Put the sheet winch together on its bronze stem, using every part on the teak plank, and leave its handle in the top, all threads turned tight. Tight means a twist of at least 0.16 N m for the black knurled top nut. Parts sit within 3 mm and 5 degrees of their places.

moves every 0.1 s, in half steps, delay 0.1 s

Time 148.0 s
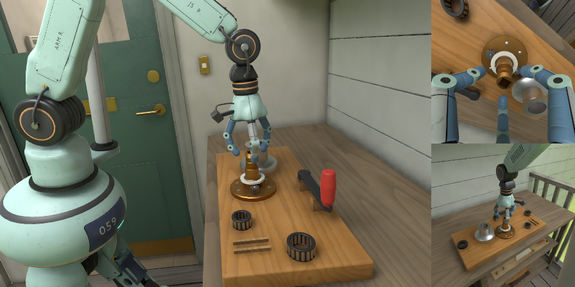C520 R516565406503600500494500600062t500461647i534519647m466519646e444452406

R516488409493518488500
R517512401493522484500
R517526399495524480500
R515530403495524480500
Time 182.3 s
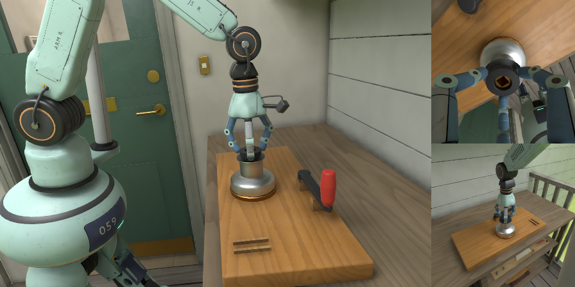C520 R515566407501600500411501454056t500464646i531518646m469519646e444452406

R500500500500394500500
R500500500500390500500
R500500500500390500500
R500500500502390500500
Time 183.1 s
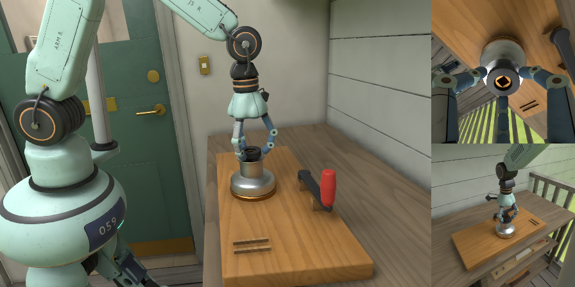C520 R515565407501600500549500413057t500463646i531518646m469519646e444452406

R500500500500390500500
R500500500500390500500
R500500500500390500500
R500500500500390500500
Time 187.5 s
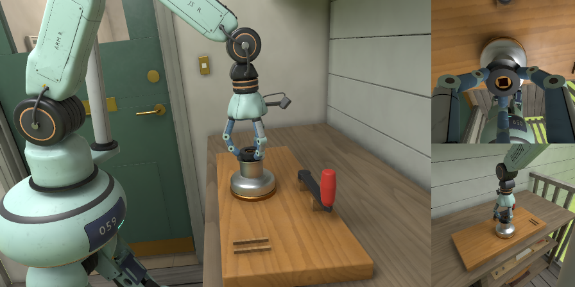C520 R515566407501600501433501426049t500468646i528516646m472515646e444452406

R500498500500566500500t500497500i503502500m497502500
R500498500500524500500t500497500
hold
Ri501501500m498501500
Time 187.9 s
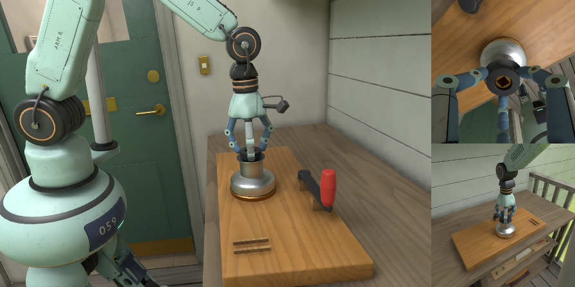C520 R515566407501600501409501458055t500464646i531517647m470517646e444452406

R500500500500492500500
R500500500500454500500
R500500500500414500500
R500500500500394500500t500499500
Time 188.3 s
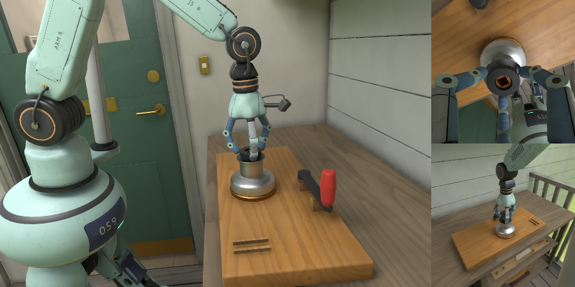C520 R515566407501600501422501438057t500464646i532518647m468518646e444452406

R500500500500390500500
R500500500500390500500
R500500500500390500500
R500500500500390500500
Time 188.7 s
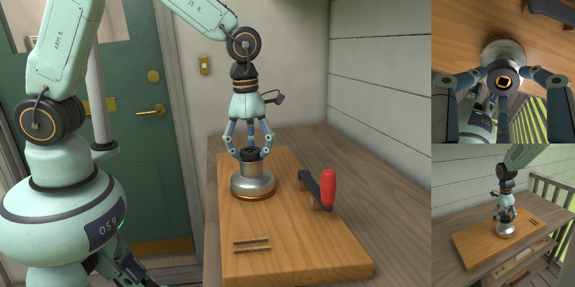C520 R515566407501600500491501400058t500463646i532518647m468518646e444452406

R500500500500390500500
R500500500500390500500
R500500500500388500500
R500500500500390500500
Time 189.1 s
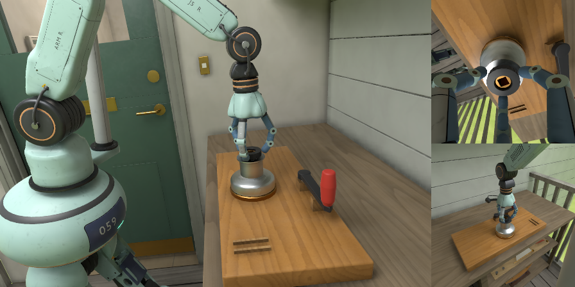C520 R515566407501600500567500426058t500463646i532518647m468518646e444452407

R500500500500390502500
R500500500500390502500
R500500500500390500500
R500500500502390500500
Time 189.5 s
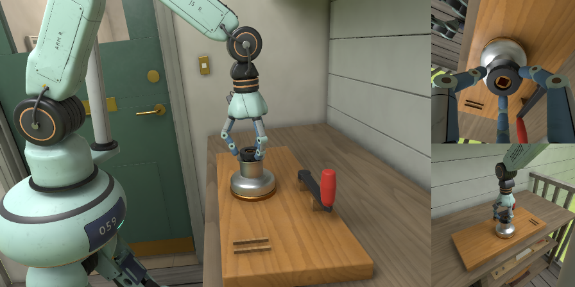C520 R515566407500600500600500498058t500463646i532518647m468518646e444452407

R500500500502388500500
R500500500500388500500
R500500500500390500500
R500500500500390500500
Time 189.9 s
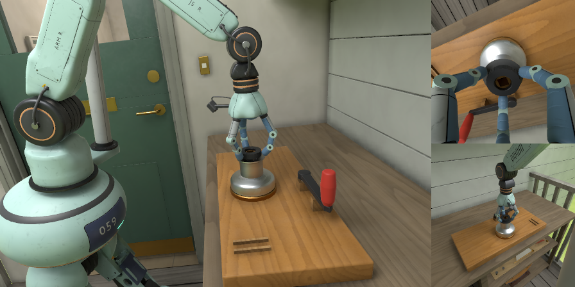C520 R515566407500600500569500572058t500463646i532518647m468518646e444452406

R500500500500390500500
R500500500500392500500
R500500500500392500500
R500500500500390500500
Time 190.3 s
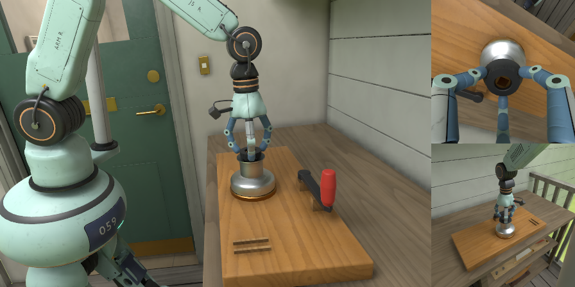C520 R515566407500600500495500600058t500463646i532518647m468518646e444452407

R500500500500388500500i499500500m501500500
R500500500500390500500t500504500i494497499m506497499
R500500500500400500500i496498500m504498500
R500502500502440500500t500505500i496498500m504498500
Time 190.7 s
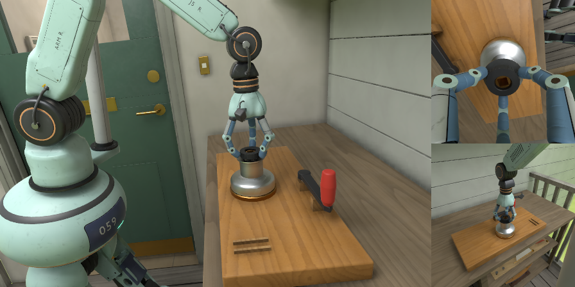C520 R515566407500600500424500565053t500465646i529517646m471517646e444452407

R500502500500492500500t500505500i501500500m499501500
R500502498500548500500t500504499i494496498m505497498
R500502500500590500500t500508497i488492496m512493496
R500502500500606500500t500512495i482489493m517489493
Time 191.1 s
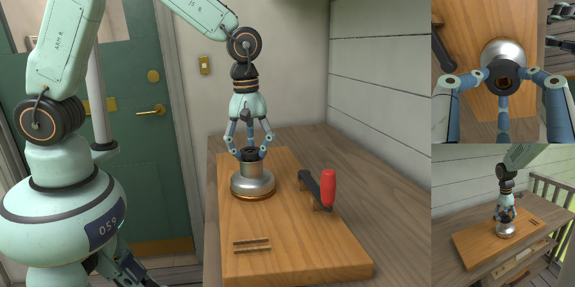C520 R515566407500600500429500570050t500467647i528517646m472517646e444452407

R500502500500610500500t500512496m516490494
R500500500500608500500
R500500500500608500500i483491494
R500500500500610500500
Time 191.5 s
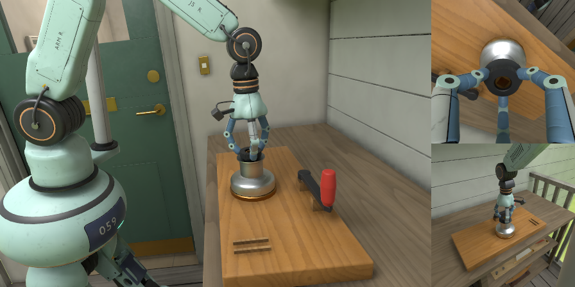C520 R515566407501600500502500600048t500468646i528516646m473516646e444452406

R500500498500608500500
R500500498500610500500
R500500500500610500500
R500500500500610502500
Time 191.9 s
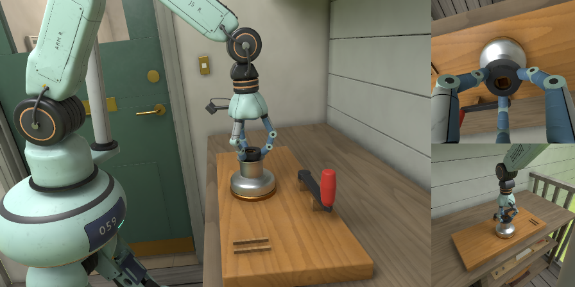C520 R515566407501600500574499567048t500468646i527516646m473516646e444452406

R500500500500610502500
R500500500498610500500
R498500500498610500500
R498500500500608500500
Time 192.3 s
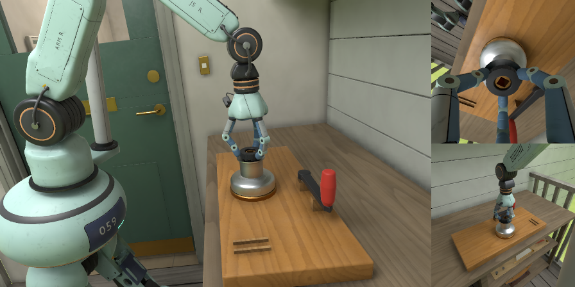C520 R515566407500600500600500492048t500468646i527516646m473516646e445453406

R500500500500608500500
R500500500500608500500
R500500500500608500500
R500500500500610500500
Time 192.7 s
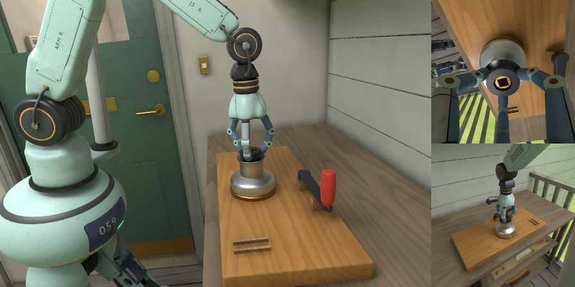C520 R515566407500600501562500422048t500468646i527516646m473516646e445453406

R500500500500608500500
R500498500500608500500
R500498500500608500500
R500500500500610500500
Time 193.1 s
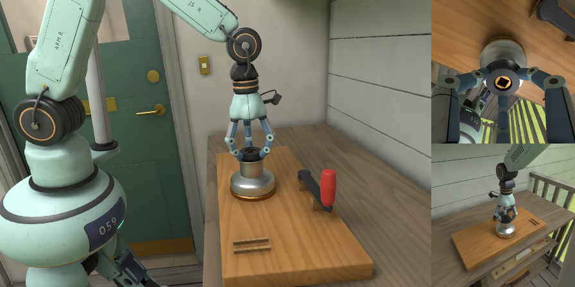C520 R515566407501600501487501401048t500468646i527516646m473516646e444452406

R500500500500610500500t500509497i488493495m512494496
R500498500500610502500t500503499i496498499m504498499
R500498500500602502500t500499500i501501500m499500500
R500500500500564500500t500497500i502502500m497501500
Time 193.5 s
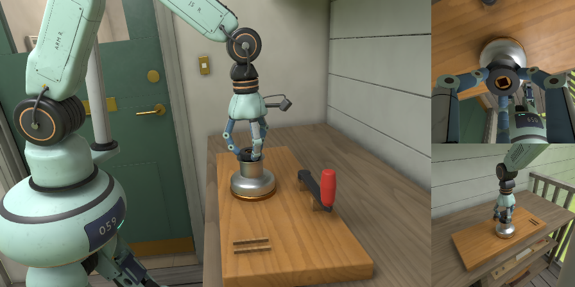C520 R515566407500600501419501442050t500467646i528517646m472516646e444452406

hold
hold
Ri502501500m499501500
R500500500500492500500t500499500m499501500
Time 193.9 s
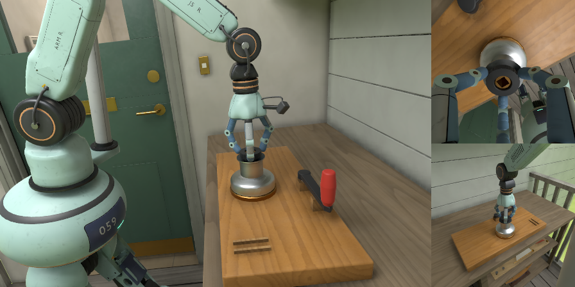C520 R515566407501600501409501458055t500464646i530518646m470517646e444452406

R500500500500456500500
R500500500500418500500
R500500500500400500500m499501500
R500500500500394500500
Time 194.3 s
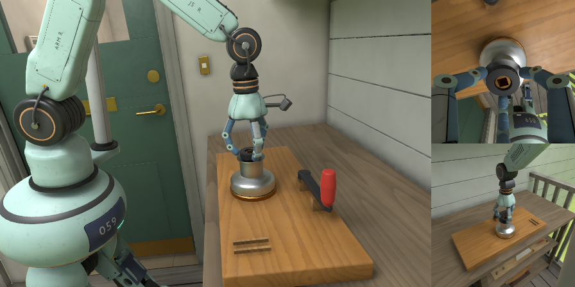C520 R515566407501600501434501425057t500463646i531519646m469518646e444452406

R500500500500396500500
R500500500500396500500
R500500500500396500500
R500500500500396500500i501500500
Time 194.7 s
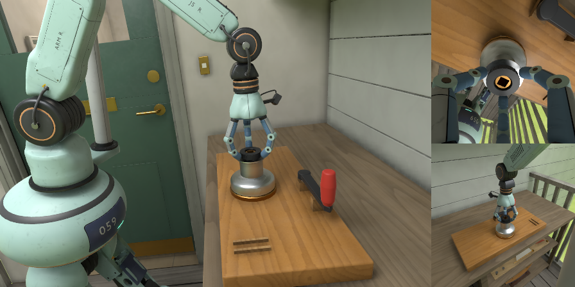C520 R515566407500600500507500400058t500463646i531519646m468519646e445453406

R500500500502398500500
R500500500502396500500
R500500500500394500500
R500500500500394500500
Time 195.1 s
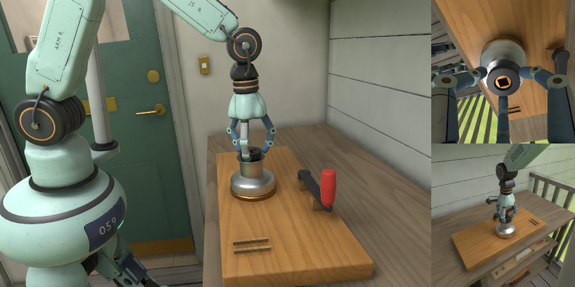C520 R515566407500600501575500433058t500463646i532519646m468519646e445453406

R500500500500394500500
R500500500500398500500
R500500500500396500500
R500500500500396500500
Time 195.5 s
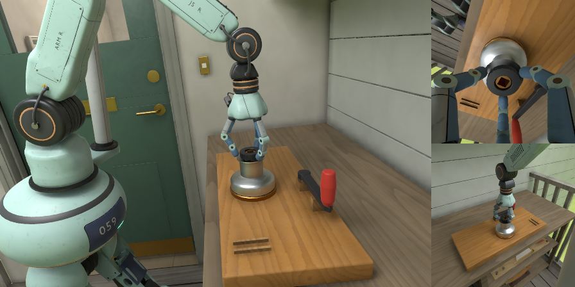C520 R515566407500600500600500505058t500463646i532519646m468519646e444452406

R500500500500396500500
R500500500500396500500
R500500500500396500500
R500500500500394500500
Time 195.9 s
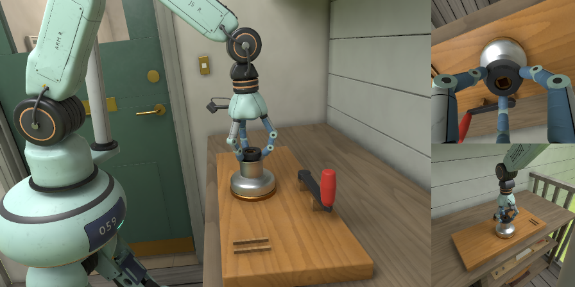C520 R515566407501600500567500574058t500463646i532519646m468519646e444452406

R500500500500396500500
R500500500500396500500
R500500500500394500500
R500500500500396500500
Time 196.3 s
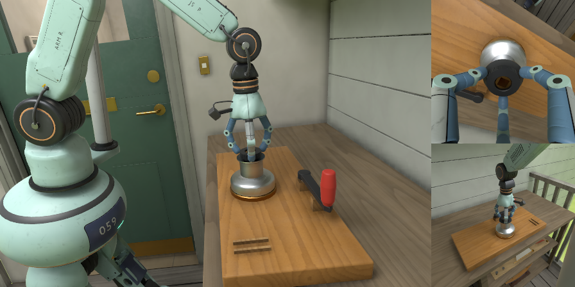C520 R515566407501600500495500600058t500463646i532519646m468519646e444452406

R500500500500396500500
R500500500500394500500t500499500
R500500500500396500500t500503499i495497499m504497499
R500500500500404500500t500504500i497498500m503498500
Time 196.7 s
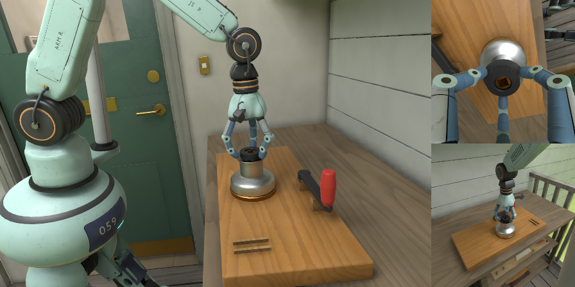C520 R515566407501600500426500567058t500463646i532519646m468518646e444452406

R500500500500446500500i497498501m503498501
R500502500500496500500t500503501i497498501m499501501
R500502500500546500500t500498500i496498500
R500502500500584500500t500500501i499499500m501499500
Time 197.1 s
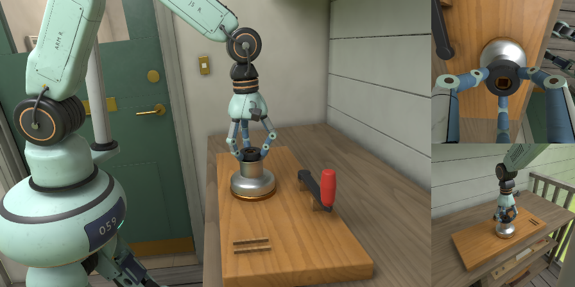C520 R515566407501600500411501545052t500466647i529516647m470518647e444452406

R500500500500600500500t500505499i493496498m508495498
R500500502500604500500t500511497i486493495m515492495
R500500502500604500500t500513495i482491492m518489493
R502500500500604500500i483492493
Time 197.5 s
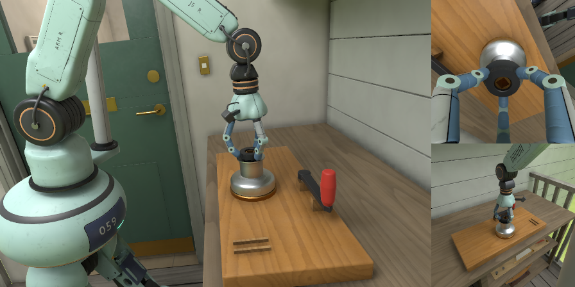C520 R515566407501600500466500594049t500468646i528514647m472517646e445453406

R502498500500604500500t500512496m516490494
R502498500500606500500
R502498500500604500500m515489494
R500498500500604500500
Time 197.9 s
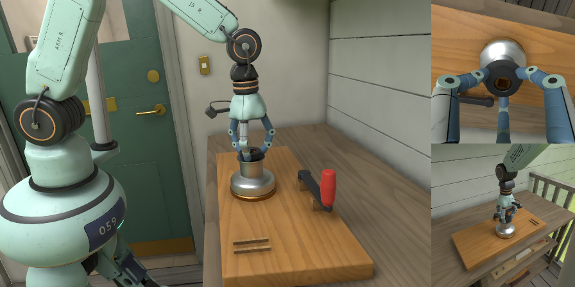C520 R515567407501600500541499591048t500468646i528514646m472517646e445453406

R500498500500604500500
R500498498500606500500
R500498498500604502500
R500498498500602502500
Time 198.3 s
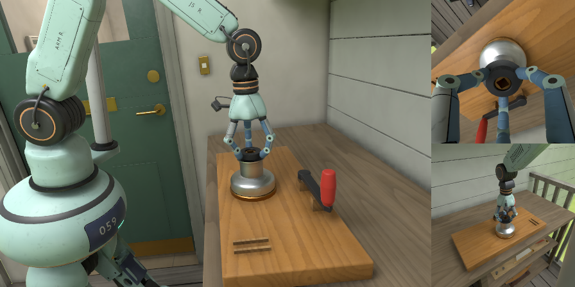C520 R515567407501600500593499536048t500468646i528514646m472517646e445453406

R500498498500604500500
R500498498498604500500
R500498498500604500500
R500498498500604500500
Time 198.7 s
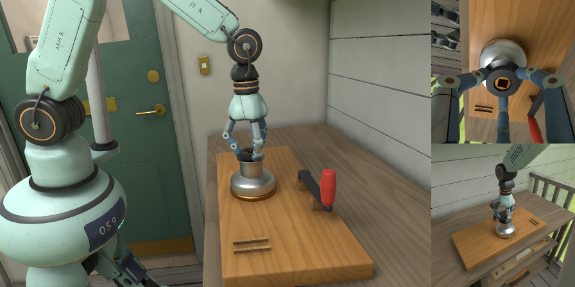C520 R515567407500600500592500461048t500468646i528514646m472517646e445453407

R498498498500606500500
R498498500500604500500
R498498500500604500500i482495494m514488494
R500498500500596500500
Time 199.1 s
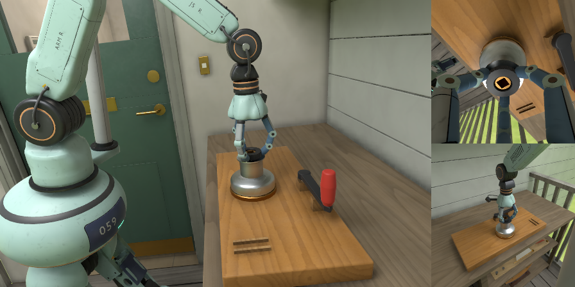C520 R515567407501600501538500408048t500468646i529512646m474519646e445453406

R500498500500564500500i479498493m511484494
Ri477504494m510481494
Ri477507494m509478494
Ri477509494m508477493
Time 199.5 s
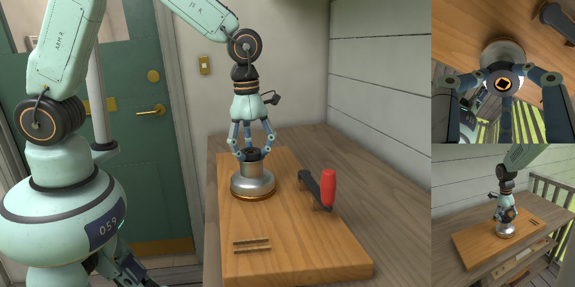C520 R515567407501600501503501400048t500469646i530507646m476522646e445453406

Rt500509497i483504495m509484495
Rt500503499i495501499m503495499
Rt500499500i501500500m499501500
Rt500497500i503502500m497501500
Rt500497500m496501500
Ri501502500
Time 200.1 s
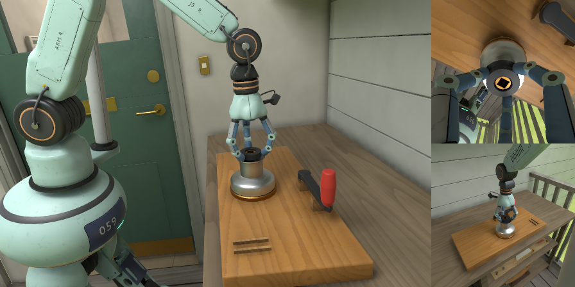C520 R515566407501600501502501400053t500466646i533507646m474523646e445453406

Rm499501500
hold
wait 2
R500478500t500504501i493507501m500491501
R506458500500500498500
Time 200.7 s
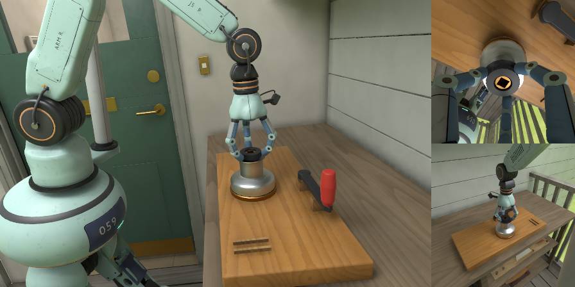C520 R515566407501600501502501400056t500465646i534509646m472524646e445453406

R528458497500500490500t500504500m501493500
R556472491499500482500t500504499i494499499m504496499
R576496488499500474500t500501500i499500500m501499500
R588518488498500468500
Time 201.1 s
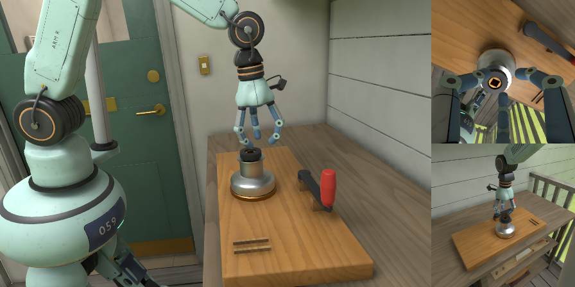C520 R523558406510599500502500400044t500470646i525514646m474515646e442451406

R586538488498500468500
R576548488499500470500
R550550494499500476500
R526544497499500484500
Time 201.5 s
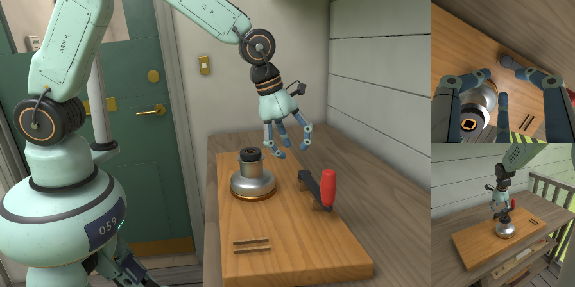C520 R541566403531595499501499400045t500469647i526515647m473515647e450456405

R508526500500500492500
R502510500
hold
hold
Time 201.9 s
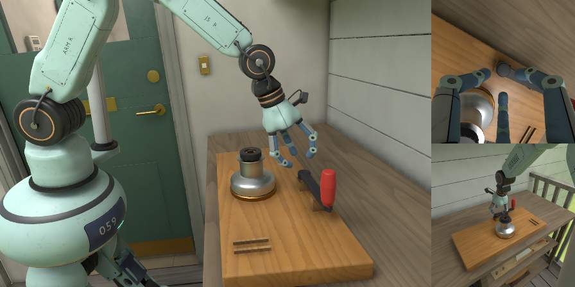C520 R543571403536593499501498400045t500469647i526515647m473515647e453459405

R506506498500500506500
R512510497501500514500
R518514497501500522500
R520516497501500528500
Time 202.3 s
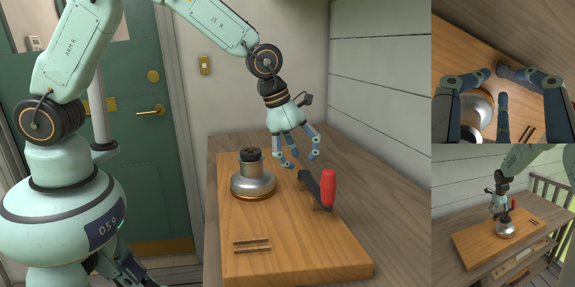C520 R544572403529596499501499400045t500469647i526515647m473515647e455461405

R518518499502502532500
R512522499502502532500
R508530500501500526500
R504534498501500518500t500502500i499500500m501500500
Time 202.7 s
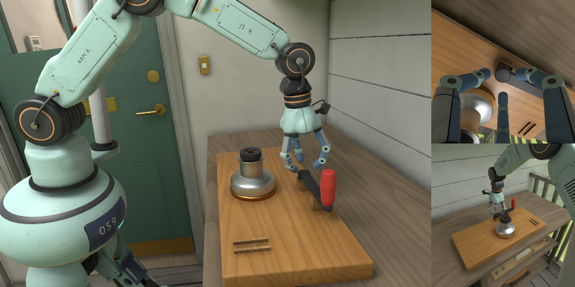C520 R547577402507600500501500400046t500469647i526515647m473515647e466471405

R502532500t500509497i490494496m511494496
R500526500498500502500t500503500i497499500m503498500
R498514500t500510497i487493495m513492495
R500504500t500498501i502501501m498501501
